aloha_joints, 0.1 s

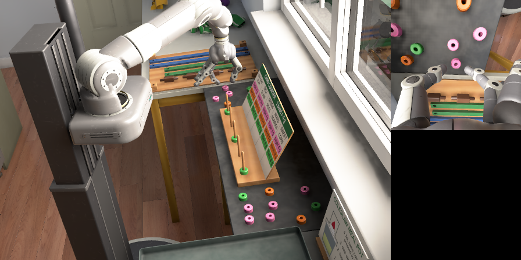R joints -44 76 41 61 -67 69 -122, 360 633 54, 0 0 -100, -98 -18 0, 40, tips 0 -33 176, 30 125 157, 0 31 178, -30 119 162. Torso joints 878. Camera 531 -1227 1083, -14 81 -56, 99 10 -11
[-0.776, 1.319, 0.723, 1.071, -1.177, 1.210, -2.137, 0.26, 0.000, -0.033, 0.176, 0.030, 0.125, 0.157, 0.000, 0.031, 0.178, -0.030, 0.119, 0.162, 0.878]

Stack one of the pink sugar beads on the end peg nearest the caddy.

[-0.775, 1.318, 0.723, 1.076, -1.177, 1.201, -2.128, 0.26, 0.000, -0.033, 0.176, 0.030, 0.124, 0.158, 0.000, 0.030, 0.178, -0.030, 0.124, 0.156, 0.878]
